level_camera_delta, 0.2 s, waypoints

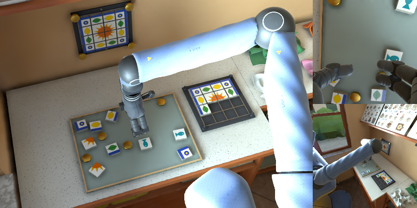R -70 1295 846, 0 100 2, 40 2 -91, 44, tips 0 -34 159, 15 33 161, -15 33 160. Base. Camera 1358, 1 81 59, 100 -1 0

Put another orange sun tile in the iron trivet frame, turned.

R454498483500501500501t500499500i500500500m500500501 B500500500
